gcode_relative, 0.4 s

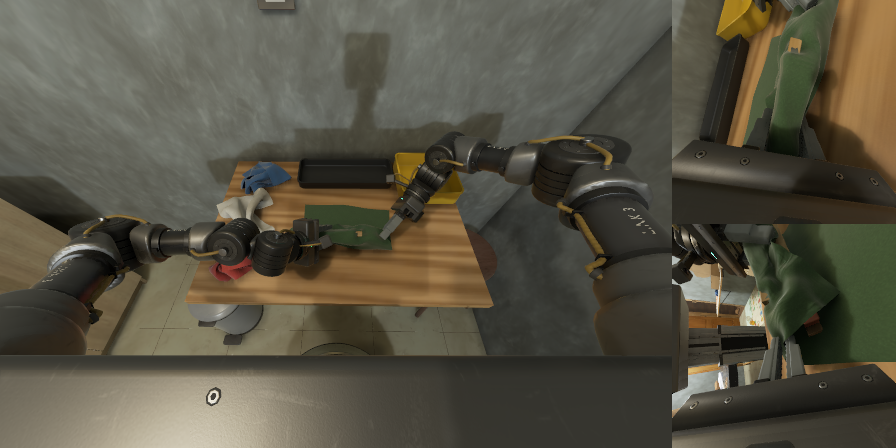R 465 -134 61, -59 63 -51, 64 -1 -76, 8. L 468 25 54, 60 -51 -61, -71 1 -70, 33. Base. Head 0 55. Camera 122 0 602, 57 0 -82, 0 -100 0

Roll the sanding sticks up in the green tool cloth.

T1 G91 G1 X0.3 Y-0.1 Z0.6 A0.0 B0.0 C0.0 S3.8
T2 G91 G1 X0.0 Y0.0 Z0.0 A0.0 B0.0 C0.0 S28.2
